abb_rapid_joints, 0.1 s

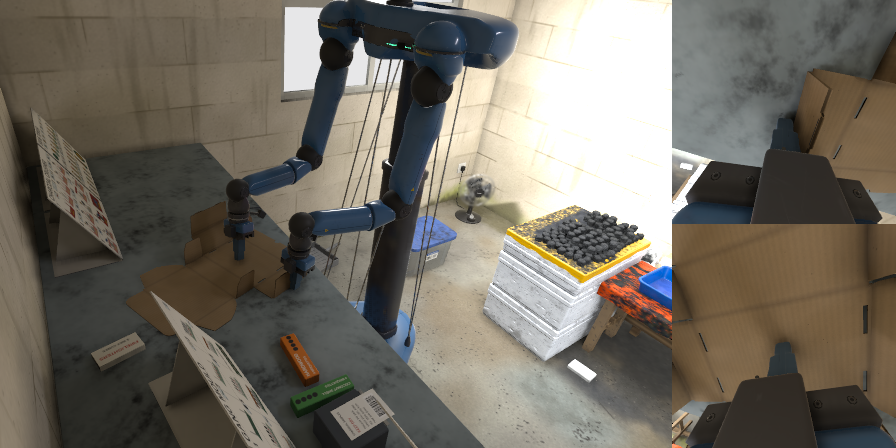R joints -11 11 80 11 -82 -5, 522 -89 857, 13 21 -97, 27 -95 -17, 0. L joints -10 2 93 4 -94 26, 445 135 859, 2 -7 -100, 27 -96 8, 0. Torso joints 785. Base. Camera 1039 1021 1739, -55 -66 -52, -80 60 8
T_ROB_R: MoveAbsJ [-10.8,11.1,80.3,10.7,-82.2,-4.5], vmax, fine, tool0;
T_ROB_R: g_MoveTo 0.0;
T_ROB_L: MoveAbsJ [-10.1,2.1,93.1,3.9,-93.5,26.1], vmax, fine, tool0;
T_ROB_L: g_MoveTo 0.0;
Set_torso [785.4];
Set_base [0.0,0.0,0.0];

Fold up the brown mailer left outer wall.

T_ROB_R: MoveAbsJ [-10.8,11.4,77.8,10.7,-80.1,-4.9], vmax, fine, tool0;
T_ROB_R: g_MoveTo 0.3;
T_ROB_L: MoveAbsJ [-11.8,3.4,90.1,1.4,-93.0,27.7], vmax, fine, tool0;
Set_torso [784.5];
Set_base [0.0,0.2,0.0];
